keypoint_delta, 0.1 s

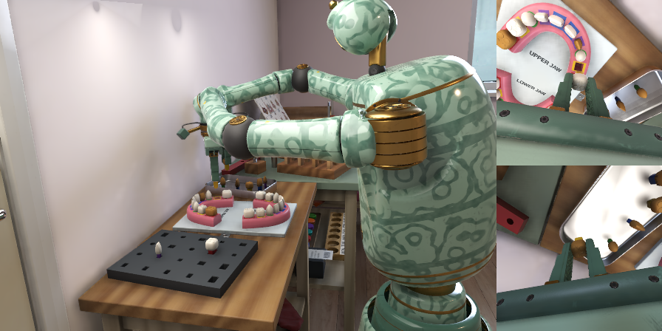R -93 339 1360, 0 100 0, 42 0 -91, 21. L -112 327 1133, 0 100 0, -13 0 99, 21. Base. Camera 432, -1 26 97, 100 5 0

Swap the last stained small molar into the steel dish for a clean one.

R500504500508500482491500519 L500505499503500481497500522 B500500500
